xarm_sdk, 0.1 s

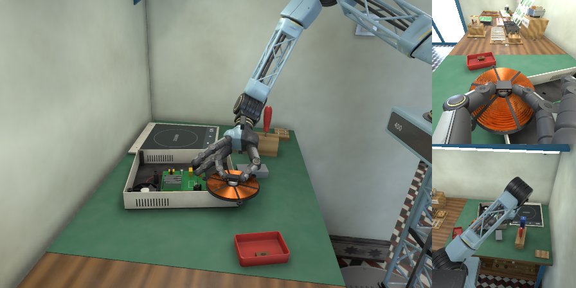R 631 -28 94, 18 87 -47, 98 -20 0, 30, tips 0 -28 175, 30 116 164, 0 25 178, -30 117 164. Base. Camera 685 741 557, 0 -90 -43, -100 -2 4
arm.set_servo_cartesian([630.8, -28.3, 93.7, 179.8, -62.1, 78.8])
arm.set_gripper_position(167)
arm.move_thumb(0.0, -27.8, 175.5)
arm.move_index(30.3, 115.8, 164.2)
arm.move_middle(0.0, 25.3, 177.6)
arm.move_ring(-30.3, 116.9, 163.8)
base.move(0.0, 0.0, 0.0)

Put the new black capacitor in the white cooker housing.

arm.set_servo_cartesian([630.9, -28.4, 94.6, 179.8, -62.1, 78.8])
arm.set_gripper_position(84)
arm.move_thumb(0.0, -25.9, 174.4)
arm.move_index(30.3, 110.9, 167.5)
arm.move_middle(0.0, 22.2, 176.6)
arm.move_ring(-30.3, 116.7, 163.8)
